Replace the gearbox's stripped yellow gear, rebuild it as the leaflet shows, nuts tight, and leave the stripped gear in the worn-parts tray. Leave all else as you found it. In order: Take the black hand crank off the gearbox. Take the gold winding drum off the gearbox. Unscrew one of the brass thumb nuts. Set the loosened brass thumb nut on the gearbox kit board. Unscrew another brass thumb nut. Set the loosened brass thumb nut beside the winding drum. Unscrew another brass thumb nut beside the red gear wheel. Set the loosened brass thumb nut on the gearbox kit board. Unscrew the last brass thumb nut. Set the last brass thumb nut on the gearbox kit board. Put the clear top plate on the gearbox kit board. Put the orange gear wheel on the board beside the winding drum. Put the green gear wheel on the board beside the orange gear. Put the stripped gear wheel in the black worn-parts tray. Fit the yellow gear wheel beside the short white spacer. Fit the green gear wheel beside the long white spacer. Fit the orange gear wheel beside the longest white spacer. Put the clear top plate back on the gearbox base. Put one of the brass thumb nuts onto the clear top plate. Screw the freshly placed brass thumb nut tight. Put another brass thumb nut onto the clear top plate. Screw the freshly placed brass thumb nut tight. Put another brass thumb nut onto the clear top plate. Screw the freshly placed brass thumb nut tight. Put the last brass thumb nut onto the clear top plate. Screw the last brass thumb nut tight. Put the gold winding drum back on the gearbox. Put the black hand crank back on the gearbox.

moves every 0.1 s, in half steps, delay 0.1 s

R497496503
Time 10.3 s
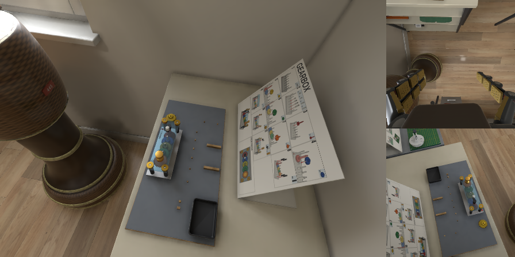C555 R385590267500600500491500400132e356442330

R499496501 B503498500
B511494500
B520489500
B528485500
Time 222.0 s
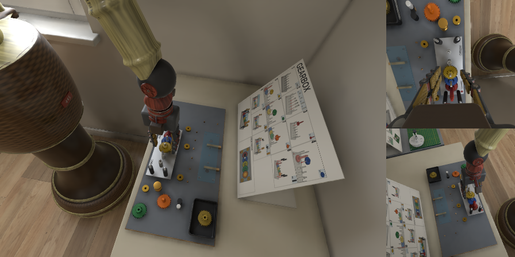C555 R485631326500600500402500521054e431473344

R495438486
R489448472
R483468451500498500500
R477486429
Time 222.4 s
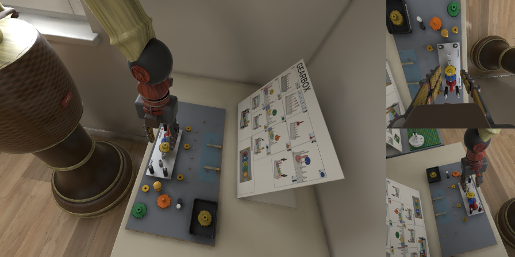C555 R483621320501600500402501520054e425466341

R470496406501498501500
R463502390
R460512383500498500500
R459526386
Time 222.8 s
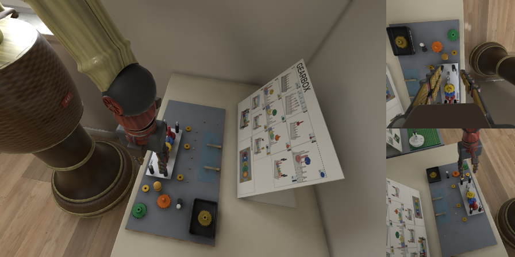C555 R476622297500600501402500519054e421469328

R464544400497498500500
R470558422
R479560446497498500500
R488552465
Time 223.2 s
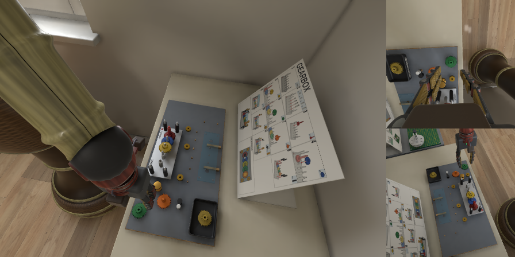C555 R470634279500600501402500517054e421479315

R492536485497498500500
R496522498
hold
hold
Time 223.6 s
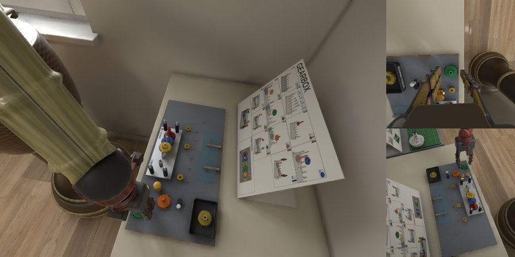C555 R469640276500600500401500517054e423484313

hold
hold
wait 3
R498496504
hold
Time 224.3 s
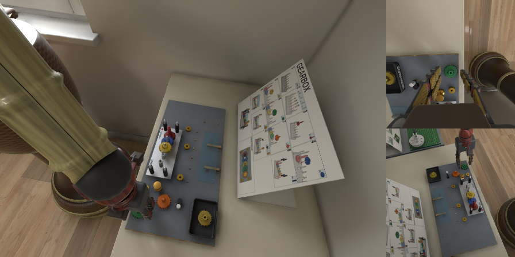C555 R469640277500600500401500517054e423483313

hold
hold
R497500503
R497504503
R497510503
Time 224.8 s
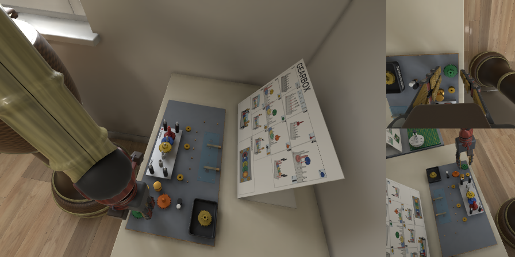C555 R469641277500600500401500517054e423484313

R500514503
R500512503
R499506501500500500482
hold
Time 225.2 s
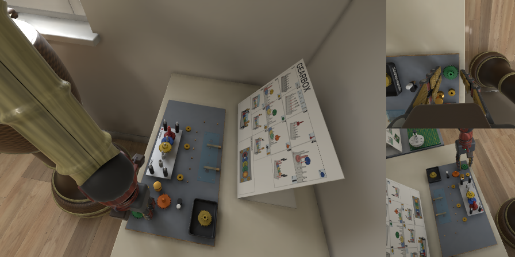C555 R469644277500600500401500517054e424486312

R497498503
hold
hold
hold
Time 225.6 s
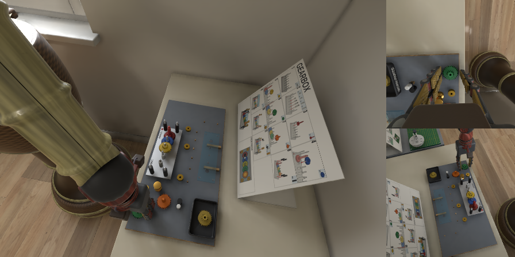C555 R469644277500600500401500517045e424487312

hold
hold
hold
R499496501499500499490
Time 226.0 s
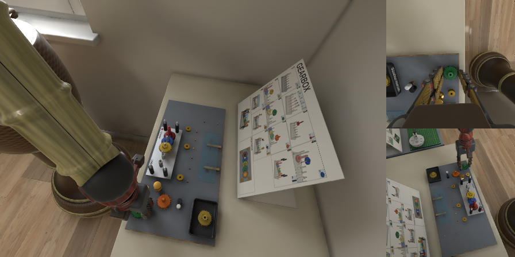C555 R469644277500600500401500517043e424487312

hold
R499496501500500500500
hold
hold
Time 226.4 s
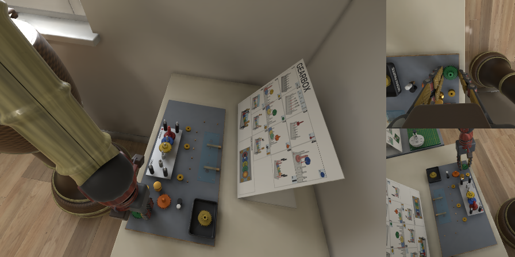C555 R469644277500600500401500517043e424487312

hold
hold
hold
R497484503
R498470504
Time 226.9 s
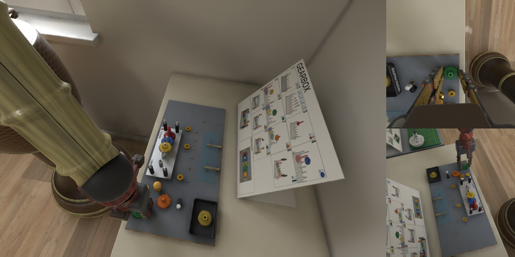C555 R469643277500600500401500517043e423486312

R500450506
R502434511
R510424529
R516424550
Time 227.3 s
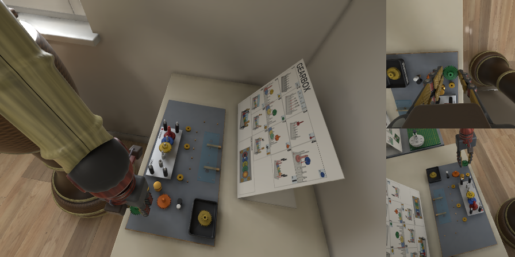C555 R470630280501600500401501517043e420476317

R524436575
R532452595
R537474610
R538490614
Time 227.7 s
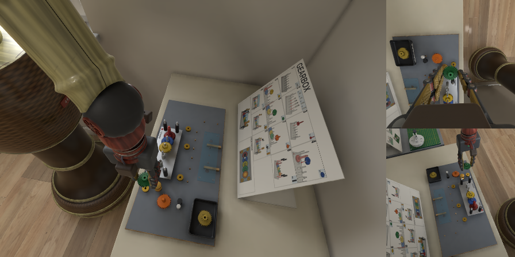C555 R477620299500600499401500517043e421467330

R531504601
R525512582
R517520558
R509522535
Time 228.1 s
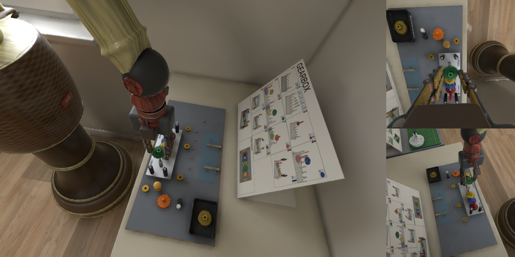C555 R483623317500600499401500517043e426468340

R503518516
R501510504
hold
R497500500
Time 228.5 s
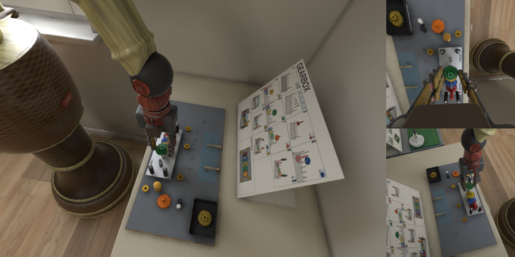C555 R484626319500600500401500517043e428470340

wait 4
R497496500
hold
R497496500
hold
hold
hold
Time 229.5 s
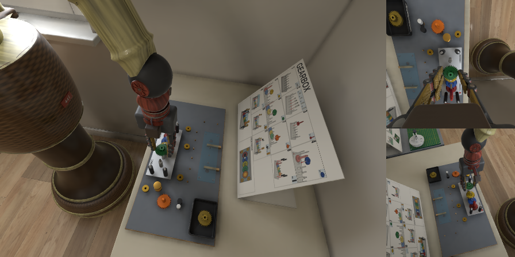C555 R484626319500600500401500517043e428470340

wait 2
R499500501500496500500
R499504501500488500500
R497506503500486500500
R499506501500492500500
R497506500
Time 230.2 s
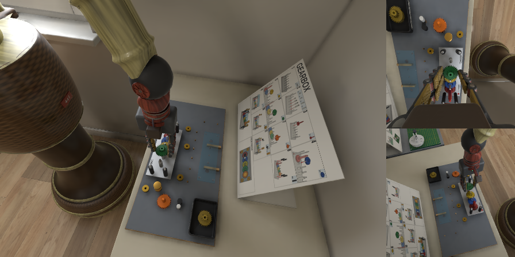C555 R484628319500600500400500509043e429472340

R497508500
R499496501
hold
hold
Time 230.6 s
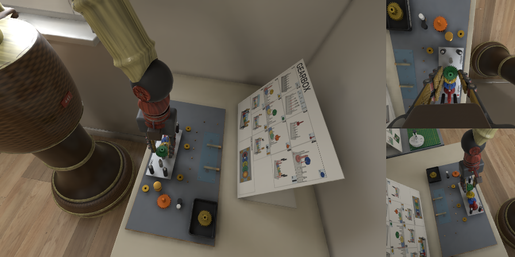C555 R484629319500600500400500509043e429472340

hold
hold
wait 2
R497492500
R497488500
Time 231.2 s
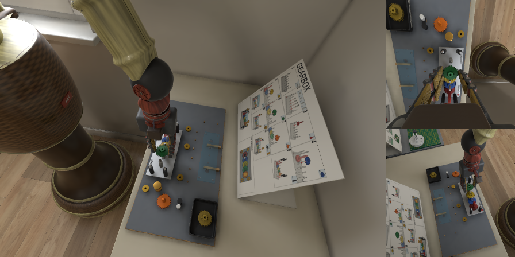C555 R484629319500600500400500509043e429472340

hold
hold
hold
R499496501
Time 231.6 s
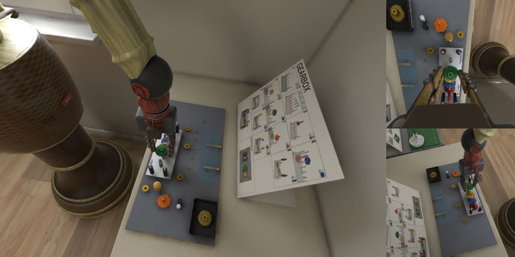C555 R484628319500600500400500509043e428471340

hold
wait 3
R499500501
R499504501
R499506501500498500500
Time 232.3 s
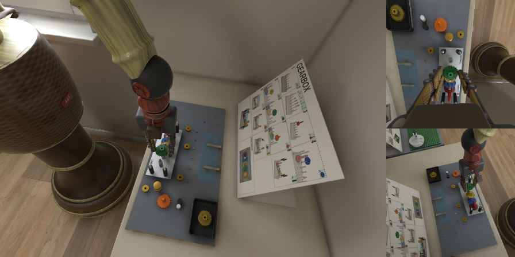C555 R484628319500600500400500509043e429472340

R499506501
R497506500499500499500
R497508500
R497508500
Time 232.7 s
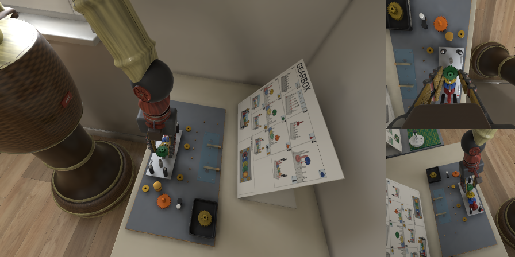C555 R484630319500600500400500508043e430473340

R497508500
R497508500
R497508500
R497506500
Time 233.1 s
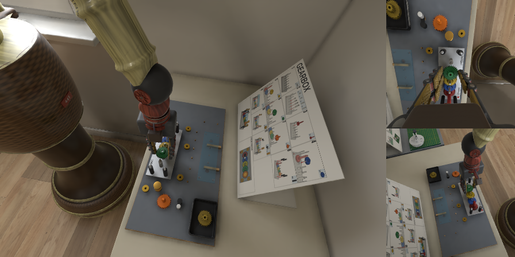C555 R484632319500600500400500508043e431475339

R497506500
R497504500
hold
R497498500
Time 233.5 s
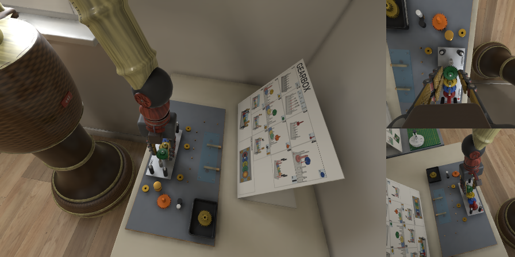C555 R484634319500600500400500508043e431476339

hold
hold
R497498500500500500514
R497498500500500500511
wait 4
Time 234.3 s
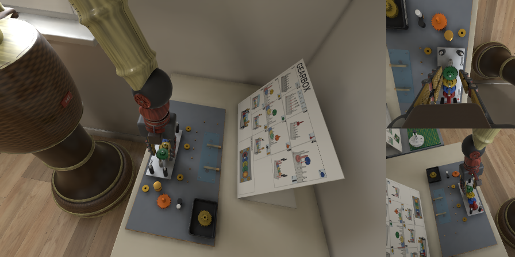C555 R483634319500600500400500508054e431476339

hold
hold
R499484501
R499470501
R500452500
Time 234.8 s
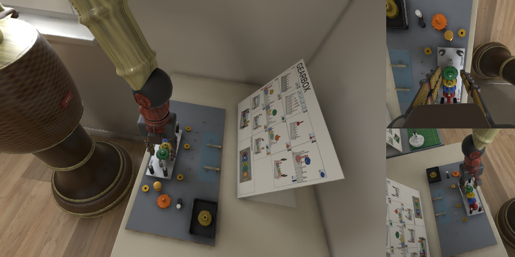C555 R484633319500600500400500508054e430474339

R497444500500500500467
R499452490
R498470477501502501500
R502486455501504501500
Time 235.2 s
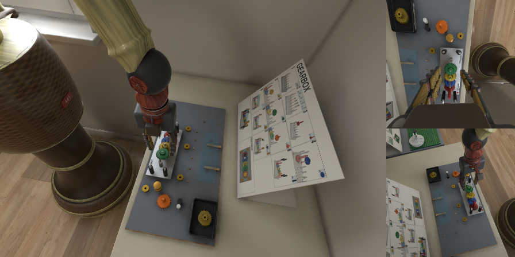C555 R483623318501600500400501509052e426468339

R507494432500506500500
R506500408499506501500
R506504396499506501500
R505514401500506500500
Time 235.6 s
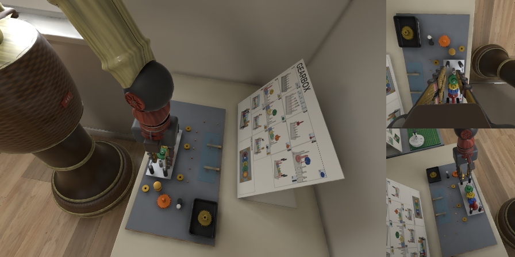C555 R485623301499600500401499513021e426472329

R504526418
R503538444499504499500
R502542466
R498534486497502500500
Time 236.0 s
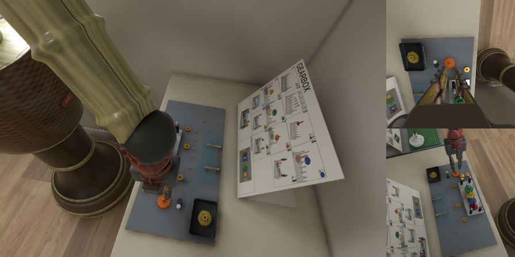C555 R487630285500600501401499516021e429482320

R499518499
R498506504
hold
R499496501499500499500
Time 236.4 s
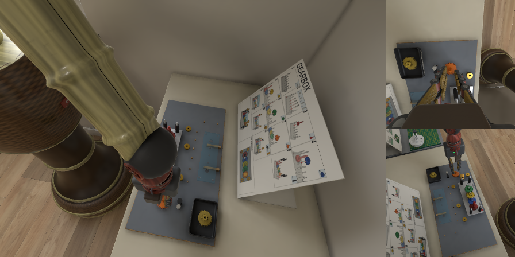C555 R487634283499600500401499517021e430484319

R499496501
hold
hold
hold
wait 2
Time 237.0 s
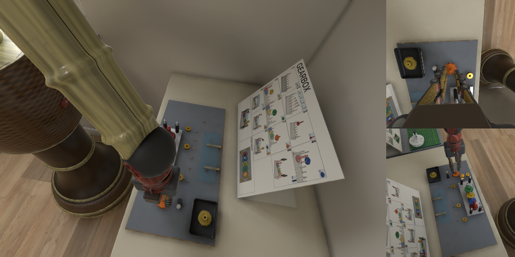C555 R487634283500600500401500517021e429484320

hold
R498502504
R497510503
R499522501
R500528500
R499526501
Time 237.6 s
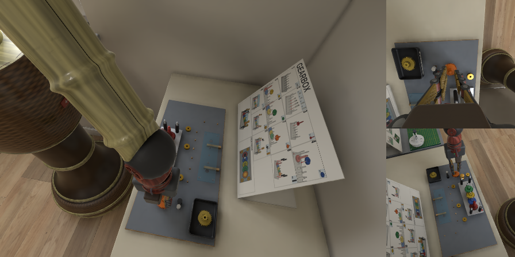C555 R487638283500600500401500517021e431488319

R497516503500500500486
hold
R497498503
hold
